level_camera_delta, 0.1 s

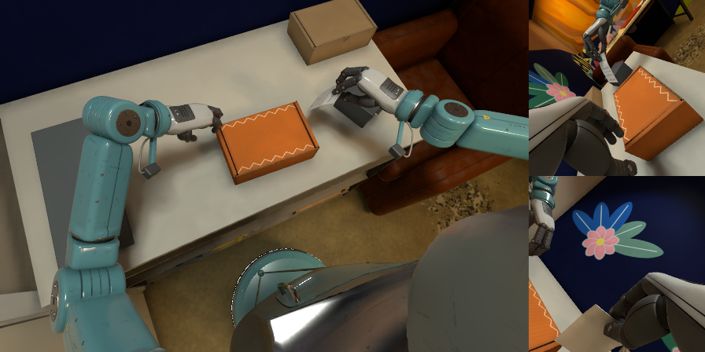R 212 517 380, -47 78 42, -59 -63 51, 0, tips 15 40 123, 22 50 125, 4 52 124. L -94 576 294, 5 98 19, -86 14 -49, 36, tips 15 -22 125, 21 -72 125, 4 -72 125. Base. Camera 1454, 8 95 32, 100 -8 0

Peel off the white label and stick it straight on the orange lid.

R438501471506522508501t502516494i498488495m500496498 L500500500500500500499t500500500i500500500m500500500 B500500500
